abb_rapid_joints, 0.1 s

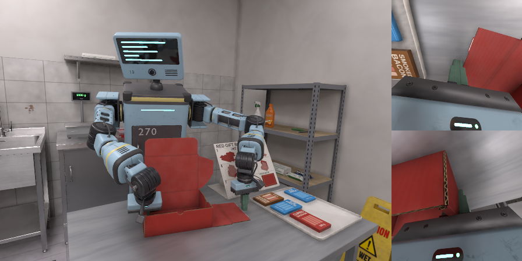R joints 94 4 -105 41 111 -95 -145, 505 -99 28, -49 -1 -87, 0 -100 1, 9. L joints 94 49 -100 90 80 -73 -133, 496 321 12, -1 5 -100, 6 -100 -5, 0. Torso joints 481. Base. Camera 1286 -147 480, -94 29 -16, 29 96 3
T_ROB_R: MoveAbsJ [94.4,4.4,-105.2,40.6,111.5,-95.4,-145.2], vmax, fine, tool0;
T_ROB_R: g_MoveTo 9.2;
T_ROB_L: MoveAbsJ [93.7,49.2,-100.1,89.7,79.7,-72.8,-133.5], vmax, fine, tool0;
T_ROB_L: g_MoveTo 0.0;
Set_torso [481.0];
Set_base [0.0,0.0,0.0];

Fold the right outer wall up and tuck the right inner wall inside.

T_ROB_R: MoveAbsJ [93.6,3.3,-105.3,38.2,111.7,-96.3,-146.4], vmax, fine, tool0;
T_ROB_R: g_MoveTo 5.4;
T_ROB_L: MoveAbsJ [93.9,48.3,-99.9,89.9,79.8,-73.2,-132.5], vmax, fine, tool0;
Set_torso [480.2];
